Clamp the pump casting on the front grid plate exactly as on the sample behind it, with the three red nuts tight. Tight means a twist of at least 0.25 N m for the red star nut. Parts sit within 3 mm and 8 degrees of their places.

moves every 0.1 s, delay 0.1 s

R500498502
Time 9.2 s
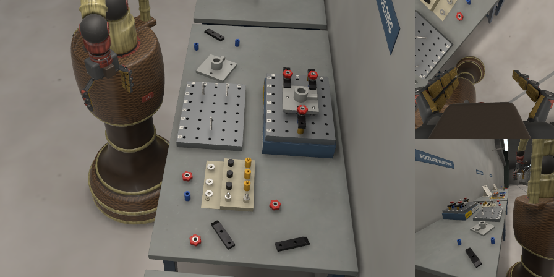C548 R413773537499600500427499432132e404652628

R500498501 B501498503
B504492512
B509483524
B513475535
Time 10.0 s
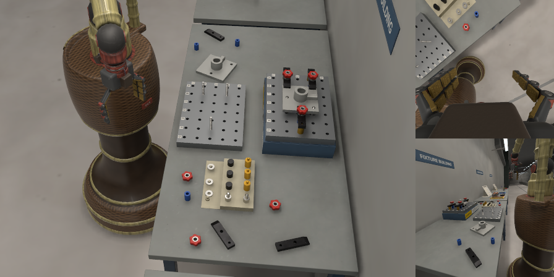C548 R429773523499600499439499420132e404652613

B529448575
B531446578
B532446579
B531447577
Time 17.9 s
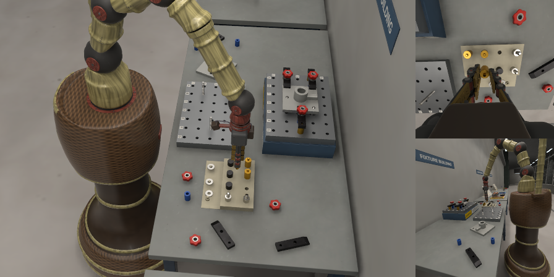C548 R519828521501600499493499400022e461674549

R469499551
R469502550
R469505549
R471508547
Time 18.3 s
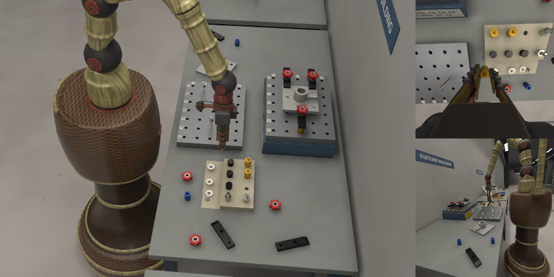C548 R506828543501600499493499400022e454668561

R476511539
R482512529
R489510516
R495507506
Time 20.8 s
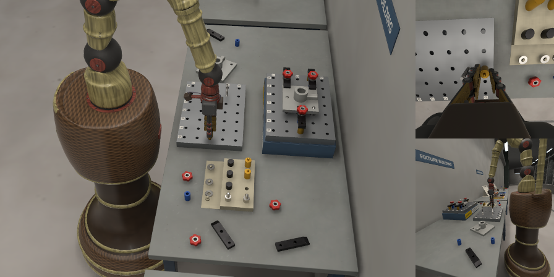C548 R497838563500600500492500400022e457671569

R499508499
R499504499
R499500499
hold
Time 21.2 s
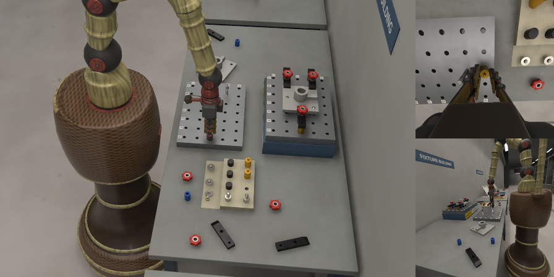C548 R497841563500600500492500400022e460674568

hold
R499500499500500500512
hold
hold
hold
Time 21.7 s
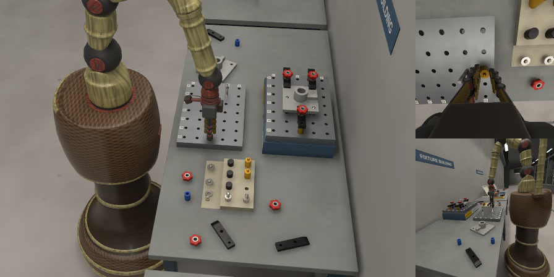C548 R497841563500600500492500400025e460674568

hold
hold
hold
hold
R499491500
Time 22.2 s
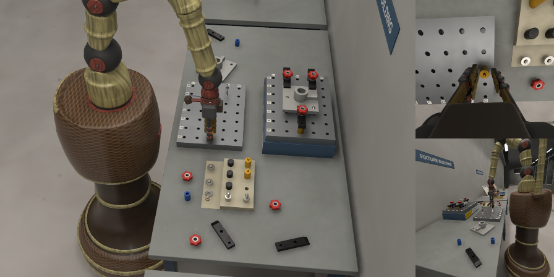C548 R496841563500600500492500400034e460674568

R499483500500500500503
R499476499
R500474498
R508476489500498500500
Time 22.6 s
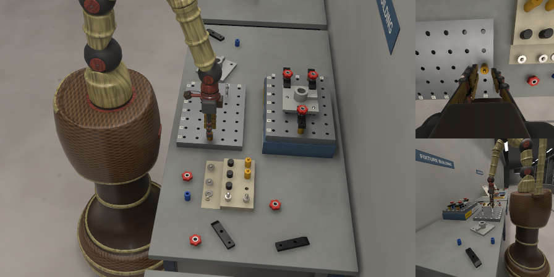C548 R496834563500600500492500400035e455670569

R516481479500496500500
R527486465500494500500
R534489455500493500500
R538492450500492500500
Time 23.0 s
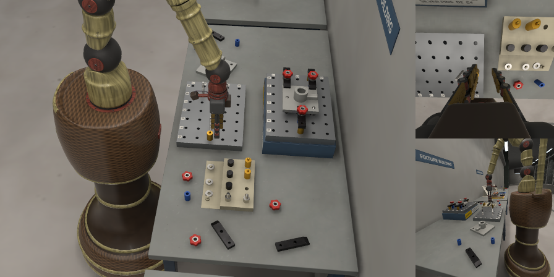C548 R505827552500600500499500400037e452667566

R538496449500492500500
R537500450499491500500
R536503452499492499500
R531507459499493499500
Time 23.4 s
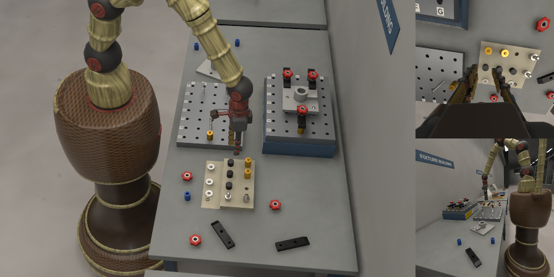C548 R522826530500600501512501401037e461672555

R524511468499494499500
R514511481
R506508492
R501504499
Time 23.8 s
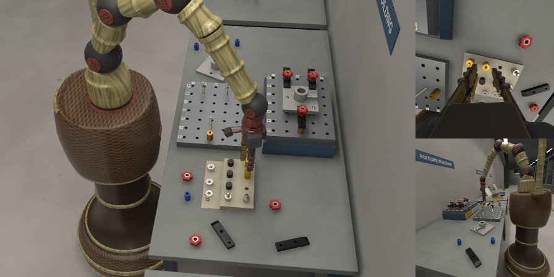C548 R531831518500600501518501402037e469680547

R499501501499499500500
R499500501
hold
hold
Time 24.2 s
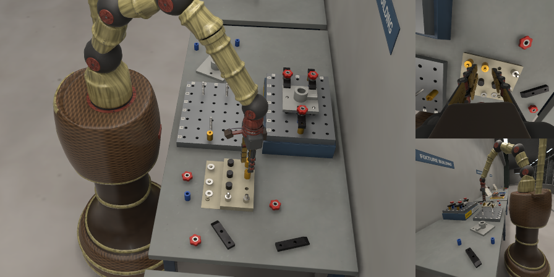C548 R531832517500600500519500402037e470681546

hold
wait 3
R499498502
hold
hold
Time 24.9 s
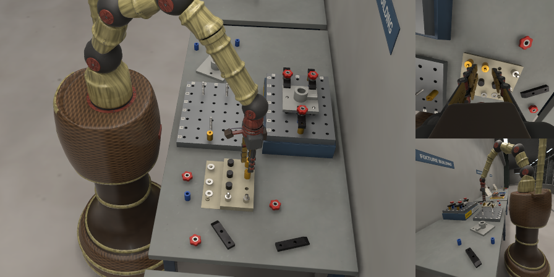C548 R531832518500600500519500402037e470681546

hold
R498505500
R498513500
R498519500
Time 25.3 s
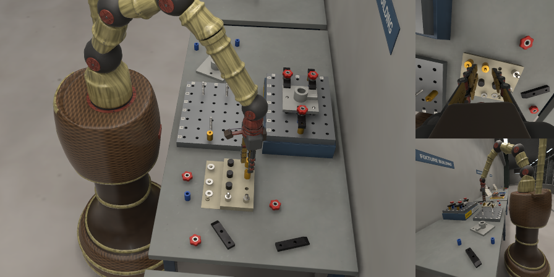C548 R531834518500600500519500402037e470682546

R499520499
R498517500
R498511500
R499504501
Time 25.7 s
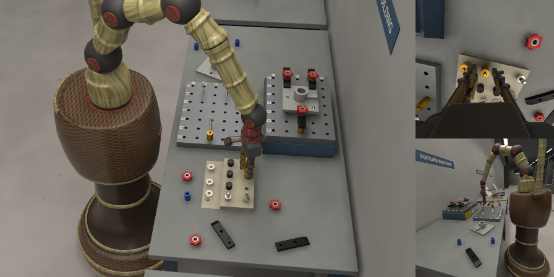C548 R531842517500600500519500402037e474687544

hold
R499498501
R499499501500500500476
hold
hold
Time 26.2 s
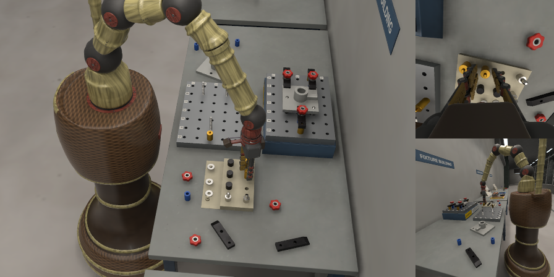C548 R530843518500600500519500402037e475688544

hold
hold
hold
hold
hold
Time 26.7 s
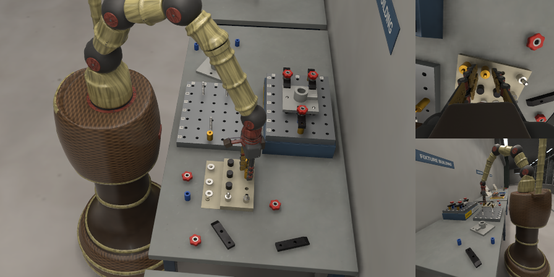C548 R530843518500600500519500402035e475688544

hold
hold
hold
hold
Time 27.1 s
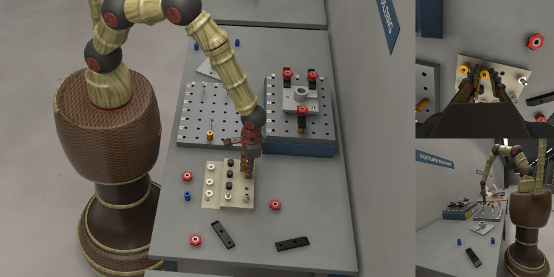C548 R530843517500600500519500402023e475688544

hold
hold
R499491501
R499482501
R498472504
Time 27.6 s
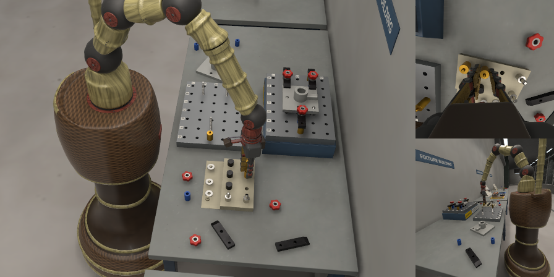C548 R531842517500600500519500402022e474688544

R497466510
R496462526500499500500
R494462542500497500500
R493465554500496500500
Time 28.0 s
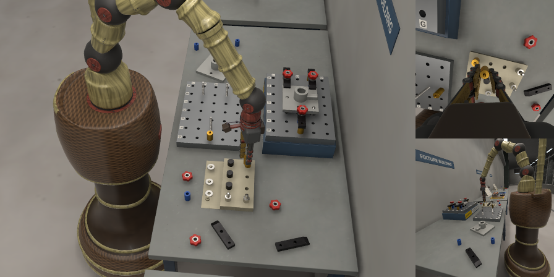C548 R529828525500600500520500402022e468679549

R491470559500496500500
R491476561501496501500
R491479561501496501500
R491482562501496500500
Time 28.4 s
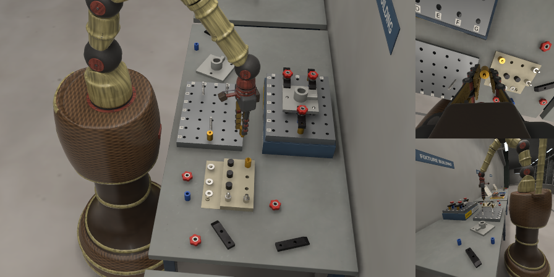C548 R526816550500600499525499403022e459669564

R490484563501496500500
R490488563501496501500
R491490563502496501500
R491493564502496500500
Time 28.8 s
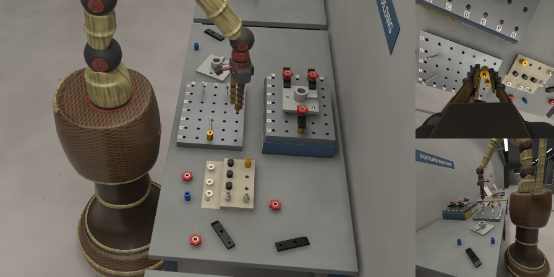C548 R523811577500600498531498405022e452664576

R491496564502496500500
R490500564501496500500
R490505563501496500500
R490511562502496500500
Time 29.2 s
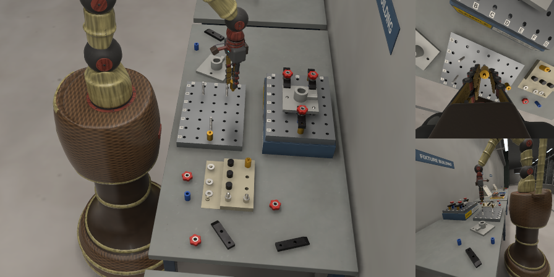C548 R519810605500600498537498407022e450663587

R491517560502496500500
R492527554501496500500
R493536547501497500500
R495540532502498500500
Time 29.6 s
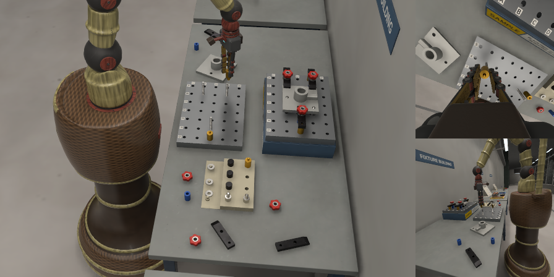C548 R516820630500600498542498409022e454668600

R497537518
R498526507
R498515501
R499506500
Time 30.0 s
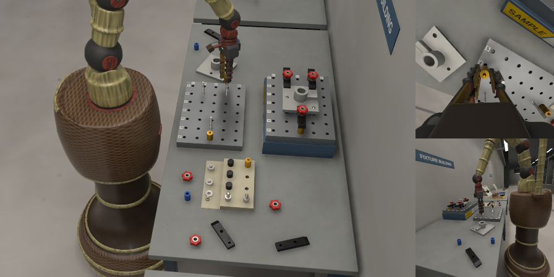C548 R515834637500600500543500410022e462677609

R499502500
R499500500
hold
hold
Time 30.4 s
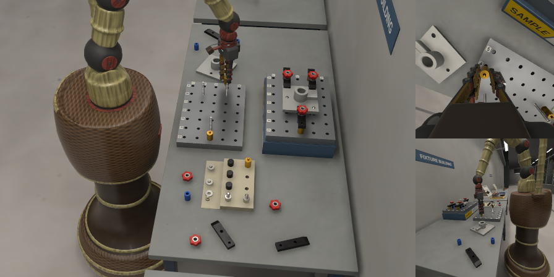C548 R515836637500600500543500410022e463679609

hold
hold
hold
R499498497
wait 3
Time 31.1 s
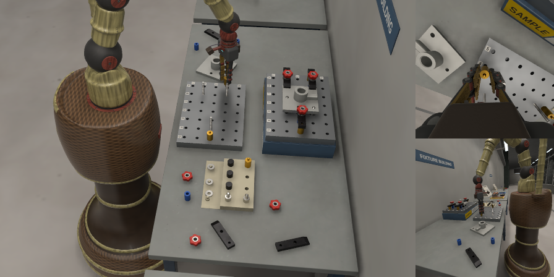C548 R515836637500600500543500410022e463679609

hold
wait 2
R501501499
R503504499
R502506499
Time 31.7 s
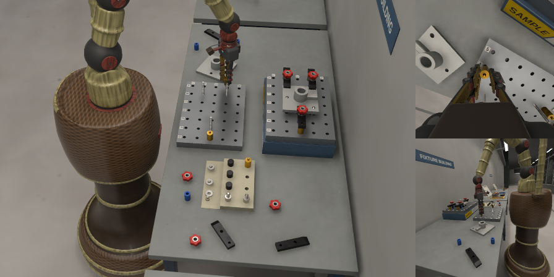C548 R515837637500600500543500410022e464679609

R500507500
R499507499
R499507499
R499504499
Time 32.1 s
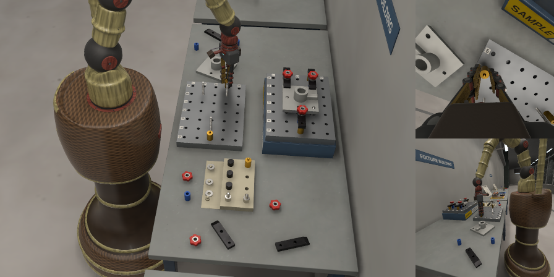C548 R516841637500600500543500410022e466682610

R499500499
hold
hold
R499499499500499500512
hold
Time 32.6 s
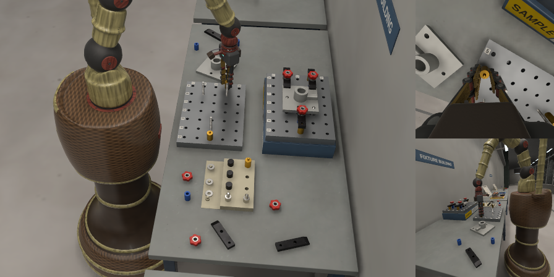C548 R516841637500600500543500410022e467682611

hold
hold
hold
hold
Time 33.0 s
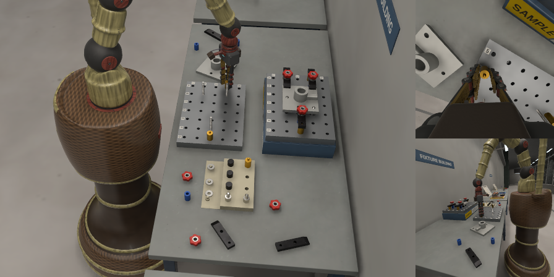C548 R516842637500600500544500410027e467683611

hold
hold
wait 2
R499491499
R499482499
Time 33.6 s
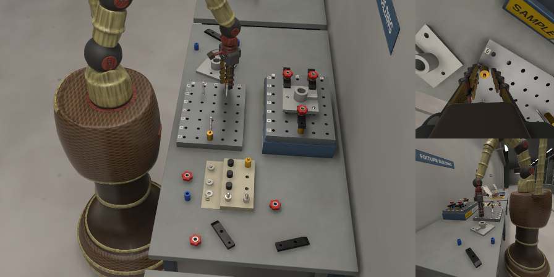C548 R516842637500600500544500410034e467683611

R499470499
R498463499500500500503
R499463499
R500469496
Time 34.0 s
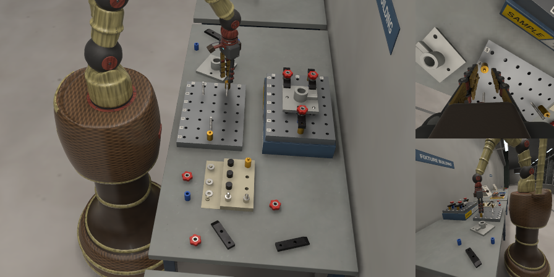C548 R516831637501600500544500410034e461676607

R502479485
R504487471
R506492456
R508494445
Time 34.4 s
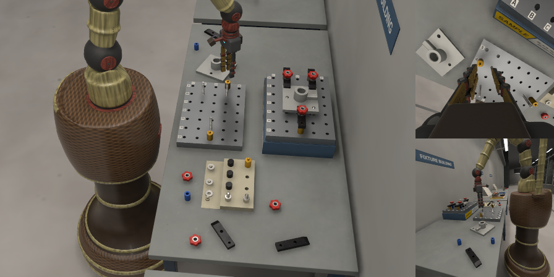C548 R517821630500600500544500410037e456670602

R508496440
R508498439
R508500440
R508501440
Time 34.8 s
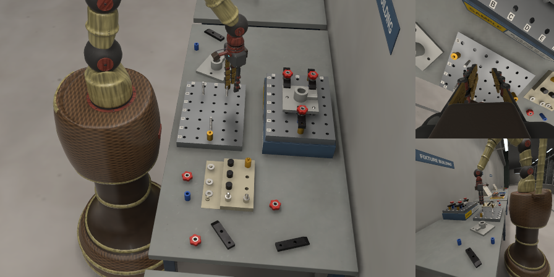C548 R521820606500600501544501410037e457668590

R508502439
R509503439
R509504439
R509505439
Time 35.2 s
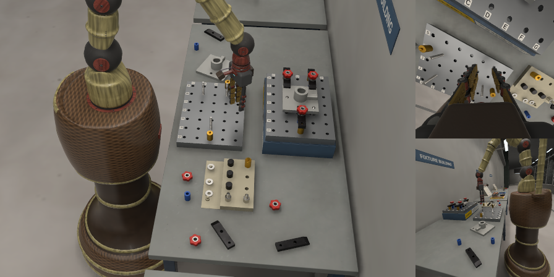C548 R525821580500600501544501410037e460669578

R508506439
R508506440
R509508441
R509510444
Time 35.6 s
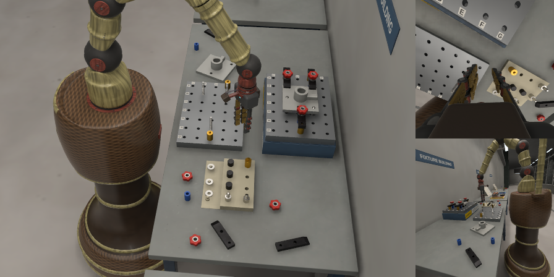C548 R528824554500600501544501410037e464673566

R507511452
R505511463
R503510478
R501508489
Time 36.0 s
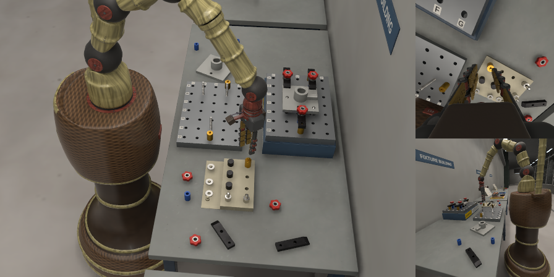C548 R531829534500600501544501410037e468678555

R500504496
hold
hold
R499499501
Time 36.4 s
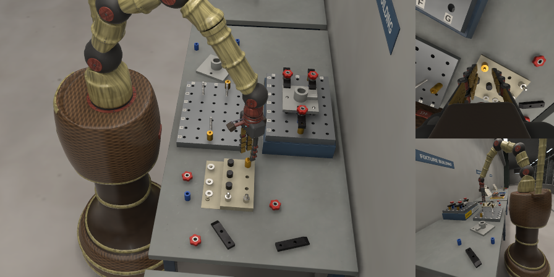C548 R532832530500600500544500410037e470680553

hold
R499499500
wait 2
R499498501
hold
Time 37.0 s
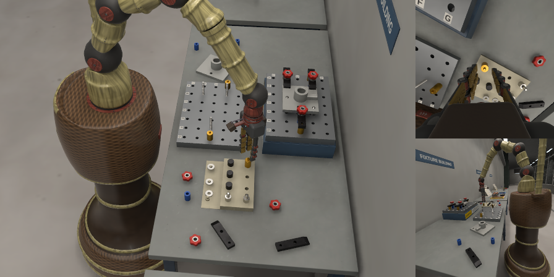C548 R532832531500600500544500410037e470680553

hold
hold
R499505500
R499513500
R498519500
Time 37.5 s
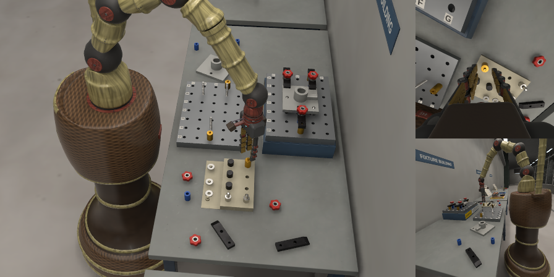C548 R532833531500600499544499410037e471681553

R499521500
R499517500
R498512501
R499504500
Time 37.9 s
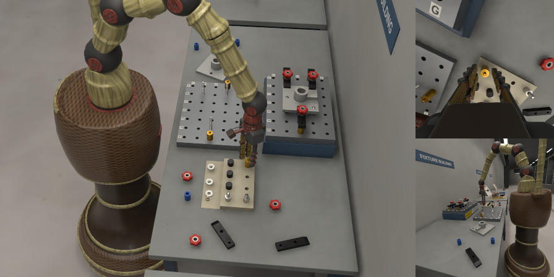C548 R532842531500600500544500410037e475686551

hold
R499498500
R499499501500501500476
hold
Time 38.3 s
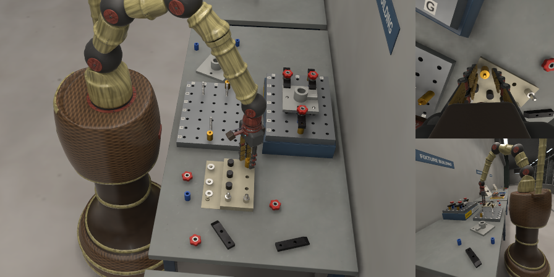C548 R532843531500600500544500410037e476687551

R499498500
hold
hold
hold
